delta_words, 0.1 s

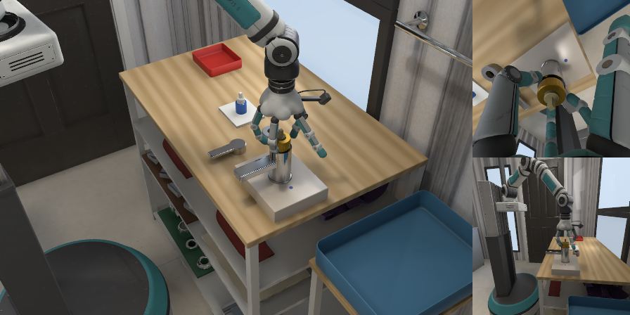R 75 772 965, 0 100 0, -85 0 -53, 58, tips 0 -37 146, 112 -36 130, 22 30 146, -22 30 147, -113 -37 129. Base. Camera 937, -3 65 76, 100 4 0

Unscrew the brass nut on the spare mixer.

R up 1 near 1 cw 20 close 7t500504501i502500498m497496501r503496500l500500500
